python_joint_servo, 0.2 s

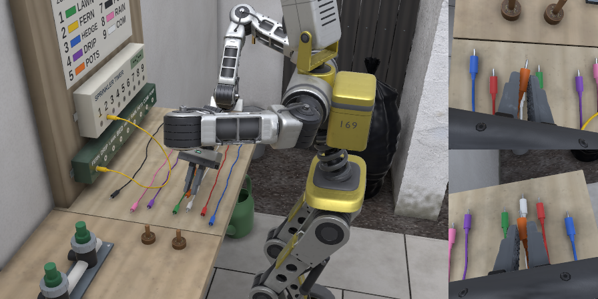R joints 109 19 -128 121 -93 99 -1, 349 -213 70, 13 -69 -71, -99 -15 -4, 11. L joints 103 39 -119 131 -103 104 -7, 330 250 75, 13 58 -81, 99 -15 4, 11. Torso joints 412. Base. Camera -68 1314 909, 23 -82 -53, -96 -27 0
right.servo_j([1.897, 0.337, -2.228, 2.112, -1.632, 1.727, -0.017])
right.gripper.move(0.011)
left.servo_j([1.801, 0.685, -2.069, 2.292, -1.792, 1.811, -0.122])
left.gripper.move(0.011)
torso.move(0.412)
base.move(0.000, 0.000, 0.000)

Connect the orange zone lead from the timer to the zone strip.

right.servo_j([1.960, 0.324, -2.200, 2.234, -1.674, 1.739, -0.022])
right.gripper.move(0.000)
left.servo_j([1.917, 0.608, -2.066, 2.375, -1.742, 1.782, -0.127])
left.gripper.move(0.000)
